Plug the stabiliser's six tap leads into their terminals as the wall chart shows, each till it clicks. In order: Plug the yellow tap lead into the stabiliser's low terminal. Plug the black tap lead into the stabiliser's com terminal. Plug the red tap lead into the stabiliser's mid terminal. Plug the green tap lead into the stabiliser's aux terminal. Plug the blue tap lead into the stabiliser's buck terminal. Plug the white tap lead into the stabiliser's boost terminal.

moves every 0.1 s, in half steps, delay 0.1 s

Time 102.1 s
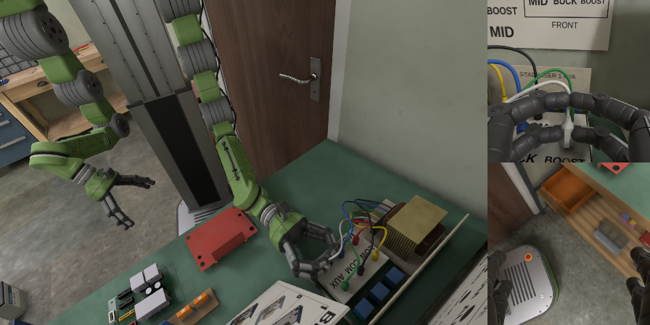C542 R391626359555583495485504401126t518426647i518574647m482574647r482426647e351599434 L518621298563499422422500437000t518506631i518494631m482488629r482510629e457594415

L498520503
L498522503
hold
L499522502
hold
hold
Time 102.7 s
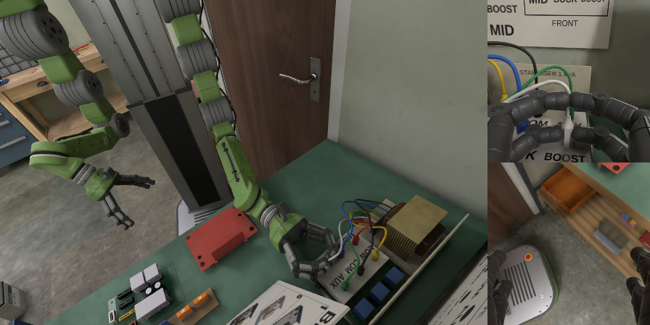C542 R391626359555583495485504401126t518426647i518574647m482574647r482426647e351599434 L518622299563499422422500437000t518506631i518494631m482488629r482510629e457594415

L500500500
L499498502
L499498502500502500500
hold
hold
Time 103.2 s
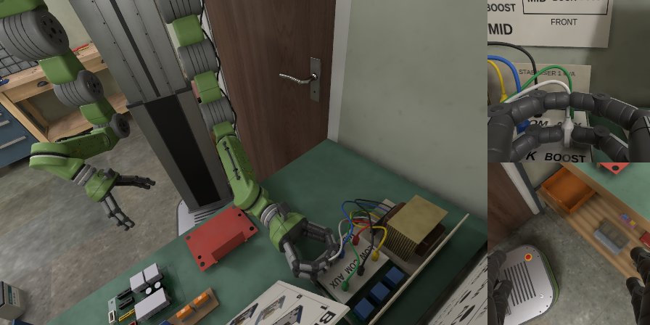C542 R391626358555583495485504401126t518426647i518574647m482574647r482426647e351600434 L518622299562500422422500438000t518506631i518494631m482488629r482510629e457594416

L499500502t500481484i500528476
L499502502t500487488i500520483m500521486r500480486
Lt500499496i500504494m500508496r500494496
L496502505t500509499i500492499m500497501r500505501
L487498518t500510500i500489500m500496501r500506501
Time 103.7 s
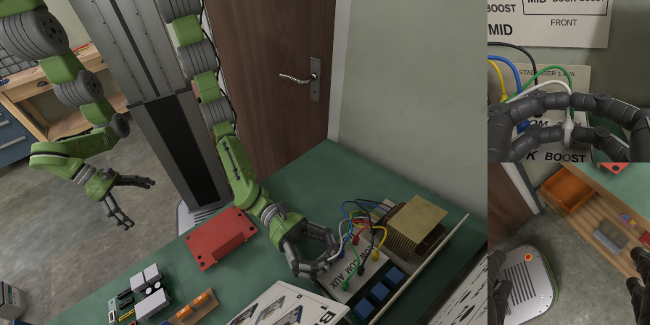C542 R391626359555583495485504401126t518426647i518574647m482574647r482426647e351599434 L518622299562500422422500438000t518508630i518494630m482488630r482511629e457594416

L476494532502498501500t500509501i500489501m500495501r500506501
L470484543506498505500t500503501i500494501m500497501r500503501
L470476550513498512500i500499500m500499500r500501500
L472472547518500516500
L478474536523500520500
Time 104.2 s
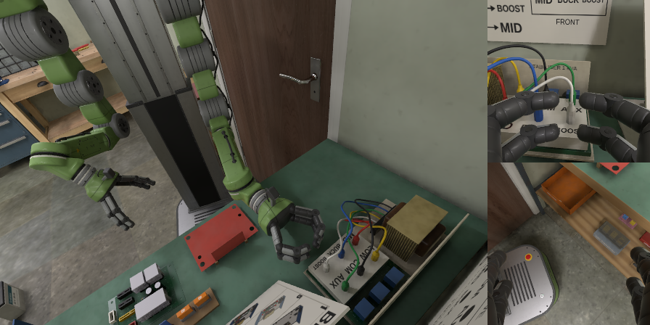C542 R391626359555583495485504401126t518426647i518574647m482574647r482426647e351599434 L512619309563510423422500437017t518516631i518483631m482483631r482516631e453597428

L484474531527500520500
L484472531529502522500
Re500500500 L485468534528502523500e496460515
L488464533528500523500
L491460536528500523500
